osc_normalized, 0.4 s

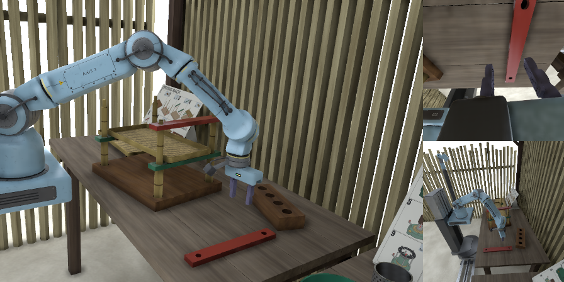R 554 -391 868, 0 0 -100, 19 -98 0, 48. Base. Camera -94 -1151 1308, 56 78 -28, 82 -57 8

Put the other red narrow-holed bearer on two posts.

[-0.028, -0.244, -0.330, 0.000, 0.000, 0.000, -0.34, 0.000, 0.000, 0.000]
